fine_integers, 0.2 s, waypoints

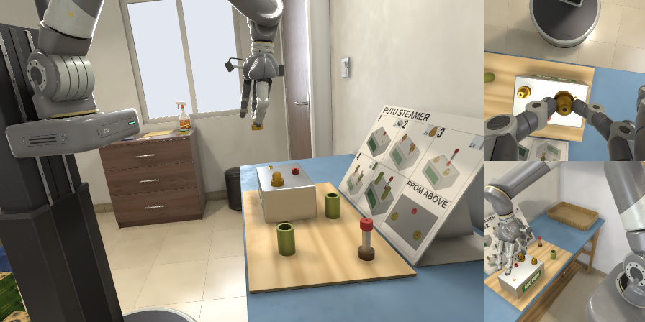R 528 147 1075, -16 -4 -99, -25 97 0, 19, tips 0 -23 175, 30 108 171, 0 20 178, -30 98 176. Base. Camera 612 -682 1179, -16 95 -26, 98 14 -11
52796,14721,107497,3751,-29486,269,1945,0,-2260,17534,3034,10751,17065,0,2015,17793,-3034,9787,17565,0,0,0

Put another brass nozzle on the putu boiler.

53336,16772,106890,10013,-28139,869,566,0,-1387,17202,3034,10849,16989,0,680,17263,-3034,9776,17573,-76,0,0
